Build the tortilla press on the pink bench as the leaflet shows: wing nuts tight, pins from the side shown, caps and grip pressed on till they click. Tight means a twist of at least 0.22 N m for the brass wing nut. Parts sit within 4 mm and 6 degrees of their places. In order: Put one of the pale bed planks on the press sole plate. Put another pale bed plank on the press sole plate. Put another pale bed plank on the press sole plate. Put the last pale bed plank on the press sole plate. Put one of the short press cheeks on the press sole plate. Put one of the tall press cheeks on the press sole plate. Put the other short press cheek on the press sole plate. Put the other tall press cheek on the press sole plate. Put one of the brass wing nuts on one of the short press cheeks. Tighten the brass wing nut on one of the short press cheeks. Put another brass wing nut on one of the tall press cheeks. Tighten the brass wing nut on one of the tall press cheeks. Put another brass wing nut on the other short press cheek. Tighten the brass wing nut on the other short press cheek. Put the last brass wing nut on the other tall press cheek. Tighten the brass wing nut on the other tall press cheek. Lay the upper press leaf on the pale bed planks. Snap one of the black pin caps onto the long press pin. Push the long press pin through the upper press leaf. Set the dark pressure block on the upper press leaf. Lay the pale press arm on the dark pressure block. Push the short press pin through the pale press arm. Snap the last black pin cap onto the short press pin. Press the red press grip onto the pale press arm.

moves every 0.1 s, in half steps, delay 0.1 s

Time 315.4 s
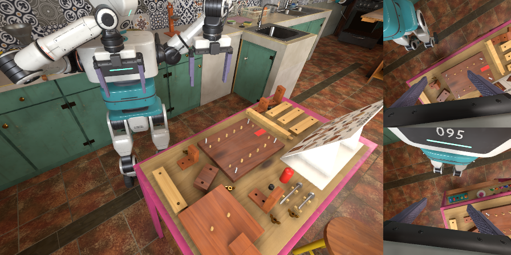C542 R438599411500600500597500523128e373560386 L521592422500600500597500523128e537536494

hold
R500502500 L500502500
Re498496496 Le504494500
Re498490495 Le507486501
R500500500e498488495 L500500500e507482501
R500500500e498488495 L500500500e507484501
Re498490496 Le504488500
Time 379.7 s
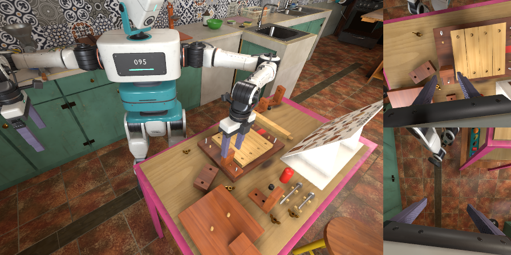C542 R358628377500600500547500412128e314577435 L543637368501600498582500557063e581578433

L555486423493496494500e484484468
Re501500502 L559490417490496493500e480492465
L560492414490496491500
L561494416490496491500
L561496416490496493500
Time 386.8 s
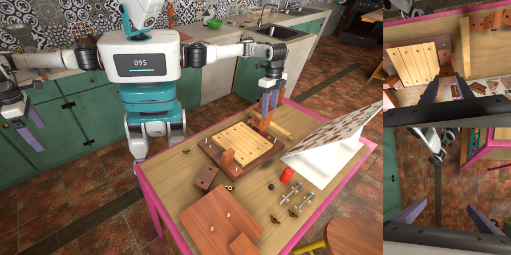C542 R358628377500600500547500412128e314577435 L592629417512598483582500557047e577584500

L478498534503500503500
L485498524503500503500
L492498512
L497500503
hold
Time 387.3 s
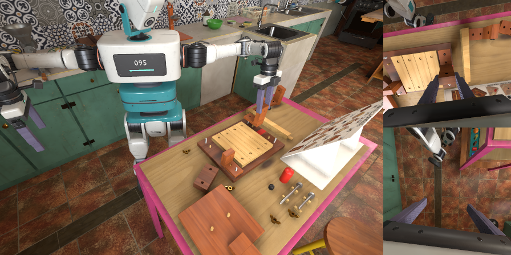C542 R358628377500600500547500412128e314577435 L588628423510598486582500557047e575585504

hold
hold
L500502500
L500508500
L500510500e499504498
L500510500e499508498
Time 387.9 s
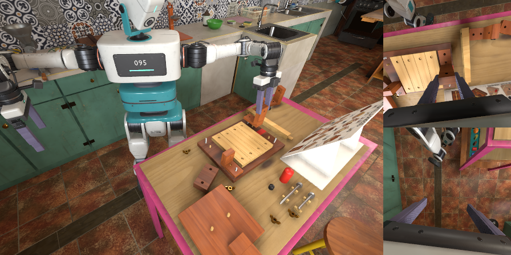C542 R358628377500600500547500412128e314577435 L588630423510598486582500557047e574585505

L500510500
L498510501
L498508501
L500510500
L500510500
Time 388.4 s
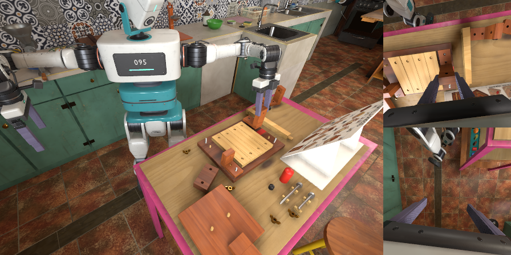C542 R358628377500600500547500412128e314576435 L588633423510598486582500557047e574586505

L500510500
L500508500
L500508500
L500510500
L500510500
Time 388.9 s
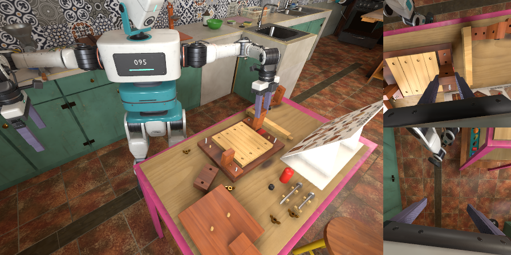C542 R358628377500600500547500412128e314576435 L588636423510598486582500557047e574585506

L500510500
L498508501
L498506501
hold
hold
L500500500
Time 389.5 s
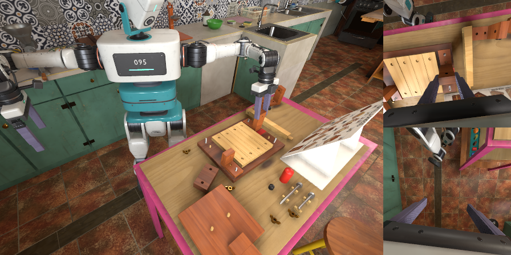C542 R358628377500600500547500412128e314576435 L588637423510598486582500557047e573585506

hold
hold
hold
L500500500500500500512
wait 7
L500480500
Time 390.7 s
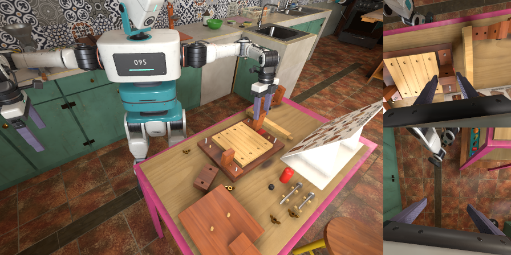C542 R358628377500600500547500412128e314576435 L588637423510598486582500557059e573585506

L501458502500498500504
L503448507501490502500
L509450520501478506500
L522468549500456509500e482476528
L538490580500436511500e461462555
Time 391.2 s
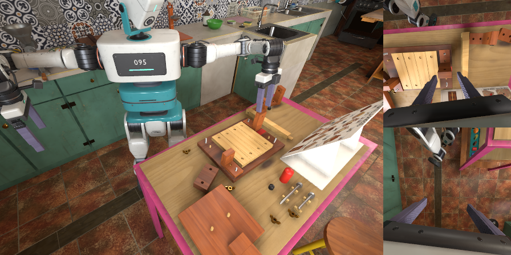C542 R358628377500600500547500412128e314576435 L589626427509599487574502567063e574584505

L544508594501428513500
L547520595501426513500
L545524596505424511500
L545524596505424511500e465498535
L544528594506426508500e472502526
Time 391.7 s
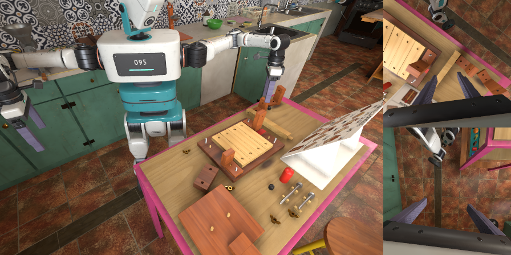C542 R358628377500600500547500412128e314576435 L601630452504600494513506599063e562579519

L543532591505428506500e475502522
L537534578506434504500e481500517
L529536559506446504500e490500511
L515532535505464502500e495506502
L507522516503480501500e500504500
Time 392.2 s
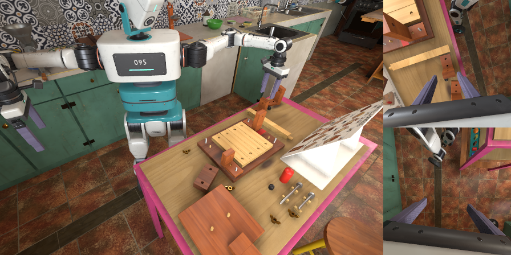C542 R358628377500600500547500412128e314576435 L611639473500600499454500589063e556579524

L502512505502490499500
L501506502
L500502500500498500500
hold
hold
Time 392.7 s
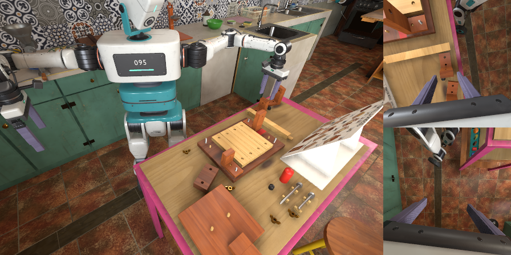C542 R358628377500600500547500412128e314576435 L612642474500600500447500585063e556580525

L499514498
L498528496500498500500
L498532496
L501530497
L502528499499500498500
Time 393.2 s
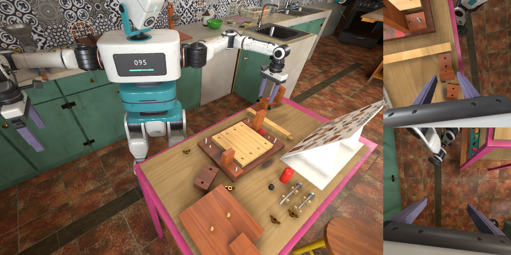C542 R358628377500600500547500412128e314576435 L611647474500600500446499584063e556581525

L500526500
L498526501
L500524500
L500514500
hold
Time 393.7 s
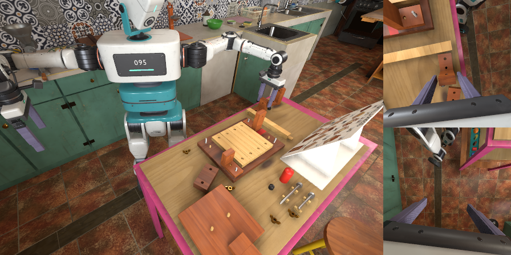C542 R358628377500600500547500412128e314576435 L611654474500600500446500584063e556583525

hold
L500500500500500500460
L500500500500500500460
L500500500500500500460
hold
L500500500500500500460
L500500500500500500490
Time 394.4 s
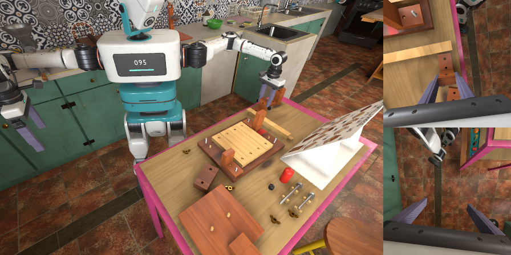C542 R358628377500600500547500412128e314576435 L611654474500600500446500584047e556583525

L500500500500500500490
L500500500500500500490
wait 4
L500478500e500498500
L502454499500502500500e502490499
L503434497500512500500e504482498
L499424492500522500500e507478497
L476428476500530500500e505482498
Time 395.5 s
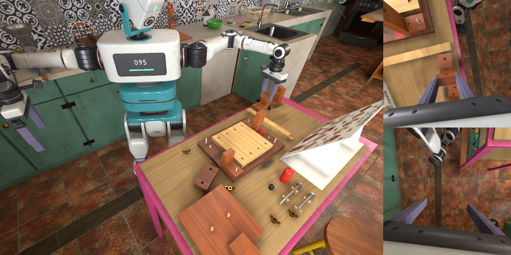C542 R358628377500600500547500412128e314576435 L612643473500600500451500587047e556581525

L453442459500536500500
L435468448501538502500
L425490439501538502500
L423498431500536500500
L424500427499536503500e523506483
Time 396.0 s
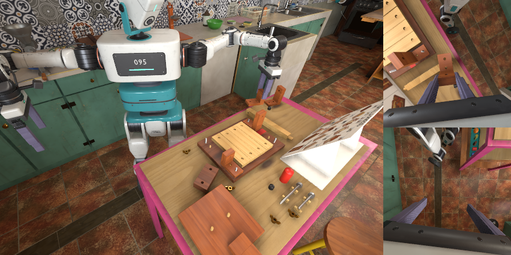C542 R358628377500600500547500412128e314576435 L596633460501600501484500599047e557578524

L426500423499536503500e536508468
L428500418499534503500e547504457
L430500417499532503500
L432500416498530501500
L432500416498528501500
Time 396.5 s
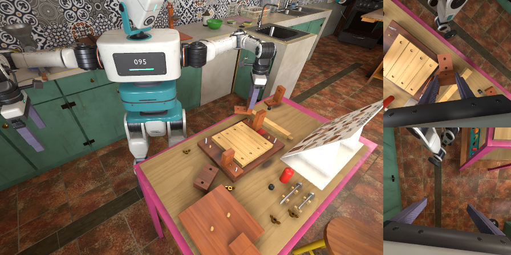C542 R358628377500600500547500412128e314576435 L576633439500600501516499599047e568578514

L432500416498528501500
L433500418501530502500e556504399
L432500416501530502500e551508388
L434500416498530501500
L434500416498532501500
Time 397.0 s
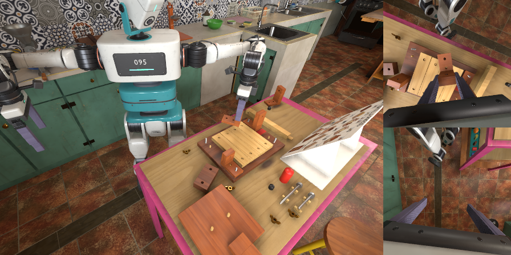C542 R358628377500600500547500412128e314576435 L557633415500600501543499590047e583577487

L434500416498532501500
L438500414498534501500
L441500412498536501500
L445502415498536501500
L455508428498532501500
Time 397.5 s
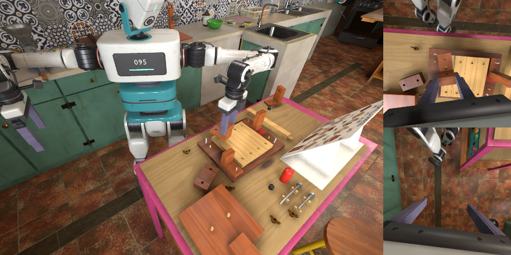C542 R358628377500600500547500412128e314576435 L540633392500600501570499571047e587579452

L467516445498526501500
L481520467498518501500
L492518486500512500500
L498510496
L500504500
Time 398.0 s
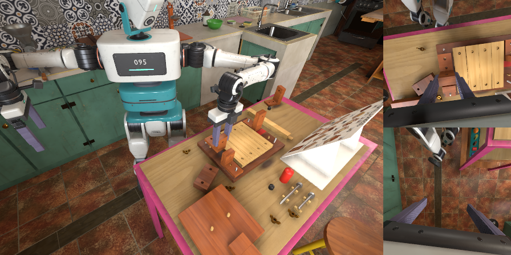C542 R358628377500600500548500412128e314576435 L534638381500600500582499557047e583581437

L500502500
hold
hold
L487500521498502501500
L475500537
L476502535
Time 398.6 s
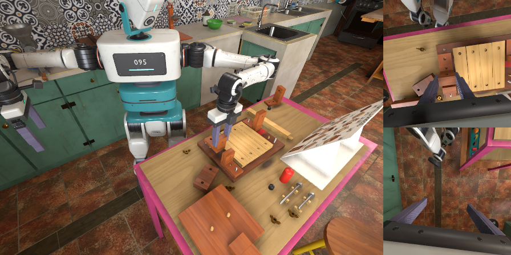C542 R358628377500600500547500412128e314576435 L532638383500600500583500556047e583581438

L483506525
L490504513
hold
hold
hold
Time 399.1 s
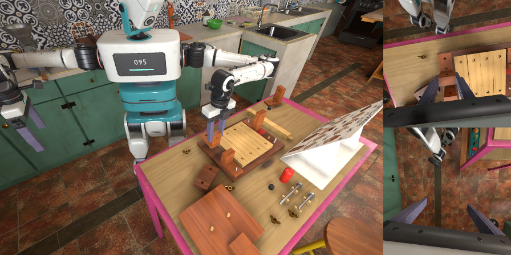C542 R358628377500600500547500412128e314576435 L528639389500600500583500556047e584581439

L500502500
L500506500
L500510500e500494500
L500510500
L500510500
L500510500
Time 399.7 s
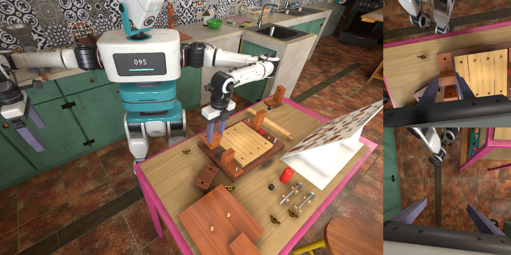C542 R358628377500600500547500412128e314576435 L528641389500600499583500556047e584581439

L500510500
L500510500
L501510502
L501510502
L500510500
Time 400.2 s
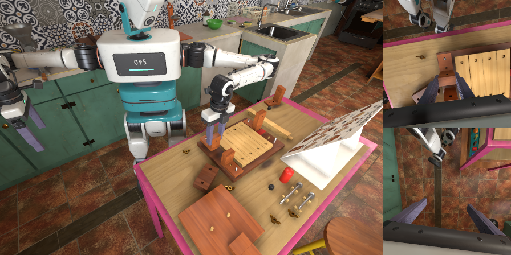C542 R358628377500600500547500412128e314576435 L529644389500600499583500556047e584582440

L499510498
L499510498
L500510500
L500510500
L500510500
